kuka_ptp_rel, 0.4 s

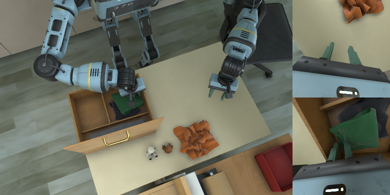R joints 103 38 -84 106 82 -81 70, 482 -125 859, 0 17 -98, -5 -98 -17, 18. L joints 113 36 -88 79 85 -76 8, 635 206 913, 19 -12 -97, -58 -82 -1, 46. Torso joints 404. Base. Camera 902 -242 2017, -31 13 -94, 35 94 1

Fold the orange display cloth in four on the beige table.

R: PTP_REL {A1 1.80, A2 2.71, A3 3.60, A4 2.06, A5 4.66, A6 -0.35, A7 -1.10}
L: PTP_REL {A1 0.13, A2 0.02, A3 0.04, A4 0.07, A5 0.02, A6 -0.09, A7 0.04}
